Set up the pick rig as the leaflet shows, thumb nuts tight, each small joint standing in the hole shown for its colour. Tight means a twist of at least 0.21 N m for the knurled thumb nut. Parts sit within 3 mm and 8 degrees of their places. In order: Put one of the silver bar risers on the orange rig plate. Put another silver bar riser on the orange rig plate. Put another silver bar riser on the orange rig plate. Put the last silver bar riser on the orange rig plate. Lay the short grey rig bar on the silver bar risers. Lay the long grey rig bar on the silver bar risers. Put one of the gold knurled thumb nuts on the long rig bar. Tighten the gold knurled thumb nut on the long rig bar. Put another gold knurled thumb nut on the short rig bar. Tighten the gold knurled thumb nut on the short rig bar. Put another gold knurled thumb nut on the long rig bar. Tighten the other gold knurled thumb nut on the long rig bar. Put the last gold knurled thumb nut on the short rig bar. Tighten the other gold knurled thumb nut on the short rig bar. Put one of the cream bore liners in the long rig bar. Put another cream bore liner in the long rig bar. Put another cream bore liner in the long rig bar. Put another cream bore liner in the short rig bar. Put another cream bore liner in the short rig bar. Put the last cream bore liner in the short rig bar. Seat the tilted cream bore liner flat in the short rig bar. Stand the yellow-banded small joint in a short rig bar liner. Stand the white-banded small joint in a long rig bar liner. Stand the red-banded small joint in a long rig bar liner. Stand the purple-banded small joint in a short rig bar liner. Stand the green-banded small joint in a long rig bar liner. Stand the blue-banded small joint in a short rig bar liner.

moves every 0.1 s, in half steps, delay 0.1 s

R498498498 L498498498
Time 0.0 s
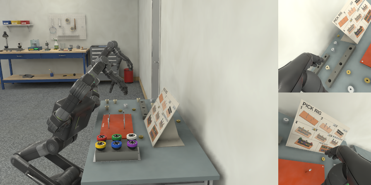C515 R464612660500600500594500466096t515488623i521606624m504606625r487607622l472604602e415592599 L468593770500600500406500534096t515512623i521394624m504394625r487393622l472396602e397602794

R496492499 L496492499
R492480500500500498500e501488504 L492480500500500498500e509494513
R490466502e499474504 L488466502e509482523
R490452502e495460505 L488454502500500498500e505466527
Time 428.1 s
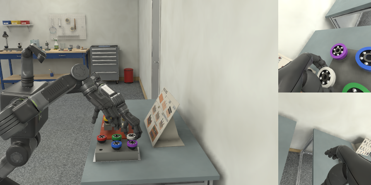C515 R466599488500600500592500460096t515488623i521606624m504606625r487607622l472604602e385585458 L488657582500600500414500550048t515486624i524423625m506422626r490460561l479461555e425598662

L498434500t501473494m500514496r500499497l500499498
L497408505
L494392511
L493394534r499499498l500499499
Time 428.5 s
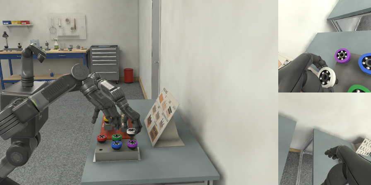C515 R466599488500600500592500460096t515488623i521606624m504606625r487607622l472604602e384584458 L488643583500600500414500550048t515486624i524423625m506422626r491459558l479460553e424591663

L487414566e477458549
L482444595e470472573
L479472610r500498499l500499499e462490587
L478492616
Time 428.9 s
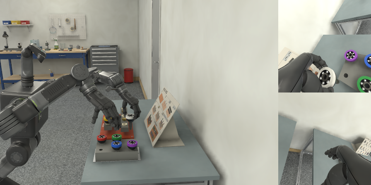C515 R466599488500600500592500460096t515488623i521606624m504606625r487607622l472604602e385585458 L486628597501600500414501550048t515486624i524423625m506422626r490458556l478459552e417585677

L478494616
L476498615
L478494615e446510576
L478494615e443510571
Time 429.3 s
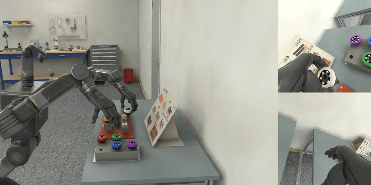C515 R466599488500600500592500460096t515488623i521606624m504606625r487607622l472604602e384585458 L481628621501600500414501550048t515486624i524423625m506422626r490457556l478458551e407588695

L478494616e441512565
L476496617e442518558
L478496616e441516552
L478496615e442514546
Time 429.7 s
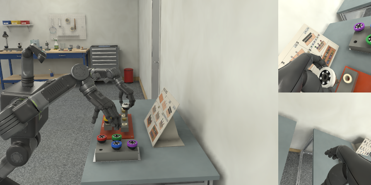C515 R466598488500600500592500460096t515488623i521606624m504606625r487607622l472604602e384585458 L478628642500600500414501550048t515486624i524423625m506422626r490457556l478458551e397590705

L478494616500498500500e441514542
L481504600e451512532
L485522578
L489532549
